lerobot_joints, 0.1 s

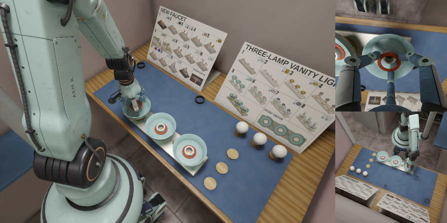R joints -32 15 136 -10 23 -24, 265 177 116, -1 -1 -100, 42 91 -1, 49, tips 0 -35 146, 24 13 144, -31 17 146. Torso joints 291. Base. Camera 41 -279 743, 39 42 -82, 69 -72 -4
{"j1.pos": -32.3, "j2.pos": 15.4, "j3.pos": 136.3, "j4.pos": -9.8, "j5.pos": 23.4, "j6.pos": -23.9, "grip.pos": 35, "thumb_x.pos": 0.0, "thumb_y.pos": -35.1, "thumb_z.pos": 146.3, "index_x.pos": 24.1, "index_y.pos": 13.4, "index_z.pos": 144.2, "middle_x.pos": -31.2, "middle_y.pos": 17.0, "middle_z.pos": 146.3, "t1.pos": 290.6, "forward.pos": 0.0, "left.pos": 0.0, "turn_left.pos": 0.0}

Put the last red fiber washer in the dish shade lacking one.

{"j1.pos": -32.1, "j2.pos": 16.6, "j3.pos": 136.5, "j4.pos": -9.5, "j5.pos": 21.8, "j6.pos": -24.4, "grip.pos": 24, "thumb_x.pos": 0.0, "thumb_y.pos": -24.7, "thumb_z.pos": 143.4, "index_x.pos": 19.8, "index_y.pos": 10.8, "index_z.pos": 142.5, "middle_x.pos": -20.2, "middle_y.pos": 5.4, "middle_z.pos": 141.6, "t1.pos": 290.6, "forward.pos": -0.1, "left.pos": -0.1, "turn_left.pos": 0.0}
